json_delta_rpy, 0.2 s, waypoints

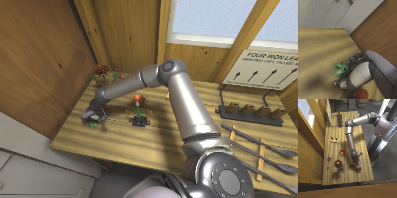R 501 57 873, -10 5 -99, 43 90 0, 34, tips 13 7 105, 13 71 105, 6 36 62, -9 34 56. Base. Head -31 53. Camera 115 -39 1444, 52 -31 -80, -51 -86 0

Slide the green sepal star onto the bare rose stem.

{"arm": {"position": {"x": 0.7, "y": 1.6, "z": -0.7}, "rotation": {"roll": -1.5, "pitch": -2.5, "yaw": 0.0}, "grip": 0.32, "thumb": {"thumb_x": 0.0, "thumb_y": 8.0, "thumb_z": 0.0}, "index": {"index_x": 0.0, "index_y": -9.0, "index_z": 0.0}, "middle": {"middle_x": 0.0, "middle_y": 0.0, "middle_z": 0.1}, "ring": {"ring_x": 0.0, "ring_y": 0.0, "ring_z": -0.8}}, "base": {"forward": 0.3, "left": -0.2, "turn_left": 0.0}, "head": {"pan": 0.4, "tilt": -0.1}}
